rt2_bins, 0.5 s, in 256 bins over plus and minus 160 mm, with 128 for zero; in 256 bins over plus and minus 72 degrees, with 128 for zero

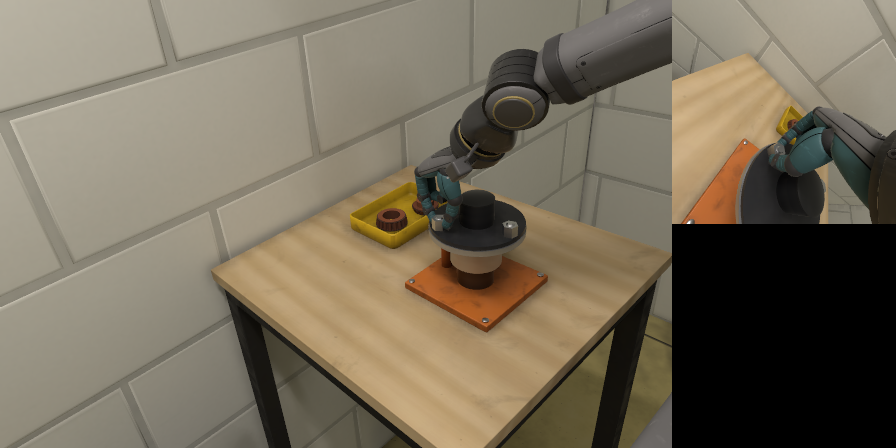R 474 85 125, -2 1 -100, 100 -10 -2, 4, tips 12 27 104, 13 52 105, 5 36 58. Base. Camera 67 562 504, 69 -52 -51, -65 -75 -12

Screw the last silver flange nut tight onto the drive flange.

0 128 128 129 128 128 26 255 128 128 128 128 128 128 128 128 126 128 128 128
